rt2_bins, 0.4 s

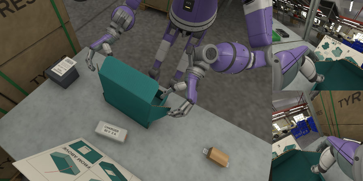R 576 -143 212, 63 52 -57, 64 -77 0, 53, tips 15 13 124, 21 81 126, 4 81 125, -12 81 121. L 574 167 213, 64 -52 -57, -63 -78 0, 52, tips 15 -13 124, 21 -80 125, 4 -81 125, -12 -83 121. Base. Camera 836 194 702, -43 -27 -86, -55 83 2

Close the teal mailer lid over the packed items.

0 127 116 134 128 128 162 116 128 128 128 128 128 128 128 128 128 128 128 128 127 140 134 128 128 95 117 128 128 128 128 128 128 128 128 128 128 128 128 128 128 128
